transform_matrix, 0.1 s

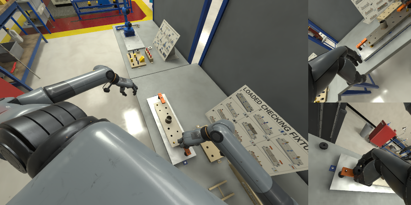R 323 -31 100, -1 0 -100, -56 83 0, 24, tips 16 26 123, 25 68 125, 6 64 124, -14 43 56. L 397 427 145, 0 0 -100, -76 65 0, 40, tips 17 -19 123, 26 -75 124, 6 -75 124, -13 -40 67. Base. Camera 109 39 728, 46 31 -83, 56 -83 0
right matrix: -0.831 -0.556 -0.007 0.323 -0.556 0.831 -0.005 -0.031 0.009 0.000 -1.000 0.100; gripper: 0.024; thumb: 0.016 0.026 0.123; index: 0.025 0.068 0.125; middle: 0.006 0.064 0.124; ring: -0.014 0.043 0.056
left matrix: -0.646 -0.764 0.003 0.397 -0.764 0.646 0.004 0.427 -0.005 0.000 -1.000 0.145; gripper: 0.040; thumb: 0.017 -0.019 0.123; index: 0.026 -0.075 0.124; middle: 0.006 -0.075 0.124; ring: -0.013 -0.040 0.067
base: 0.000 0.000 0.000

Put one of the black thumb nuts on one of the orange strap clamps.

right matrix: -0.831 -0.556 -0.007 0.323 -0.556 0.831 -0.005 -0.031 0.009 0.000 -1.000 0.094; gripper: 0.008; thumb: 0.019 0.043 0.119; index: 0.024 0.057 0.122; middle: 0.006 0.059 0.122; ring: -0.013 0.042 0.056
left index: 0.026 -0.076 0.124
